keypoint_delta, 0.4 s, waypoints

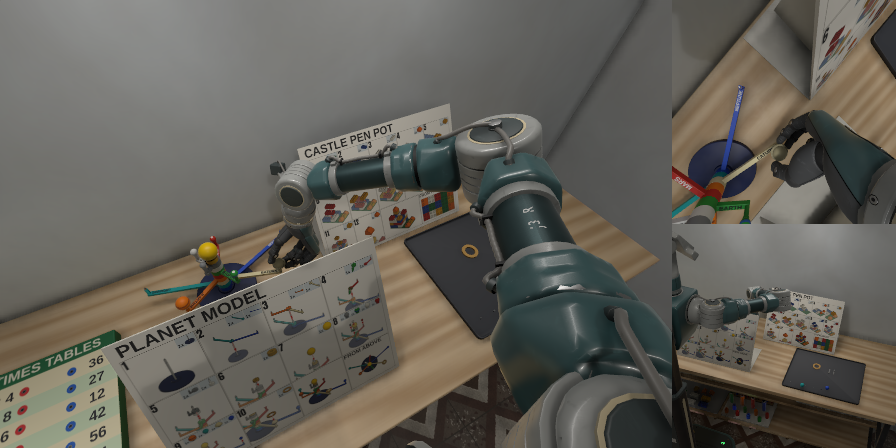R -126 613 406, -61 71 -35, 62 70 34, 27, tips 15 26 124, 23 68 125, 6 68 125, -10 40 66, -22 39 58. Base. Head -24 50. Camera 706, 0 77 64, 100 0 0

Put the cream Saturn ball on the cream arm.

R510493505503504502498497499t499501500i500500500m500499500r500500500l501500501
